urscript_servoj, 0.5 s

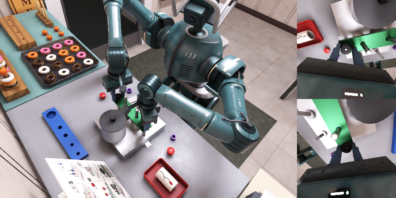R joints 138 10 -130 98 -41 65 156, 422 -40 132, 0 -1 -100, 99 -13 0, 31. L joints 102 39 -85 107 -77 99 -135, 417 136 131, 0 0 -100, -42 -91 0, 37. Torso joints 259. Base. Camera 716 426 771, -46 -45 -76, -76 64 8
servoj([2.4103, 0.1758, -2.2703, 1.7065, -0.7215, 1.1352, 2.7218]) # right
rq_move(183) # right
servoj([1.7826, 0.6748, -1.4895, 1.8746, -1.3470, 1.7227, -2.3555]) # left
rq_move(170) # left
set_torso([0.259])
set_base([0.000, 0.000, 0.0000])

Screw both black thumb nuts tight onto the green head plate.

servoj([2.2567, 0.2748, -2.0760, 1.7159, -0.9280, 1.2602, 1.7581]) # right
rq_move(168) # right
servoj([1.8318, 0.6766, -1.5539, 1.8752, -1.3184, 1.6844, -1.2700]) # left
rq_move(167) # left
set_torso([0.260])
set_base([0.000, 0.000, 0.0001])
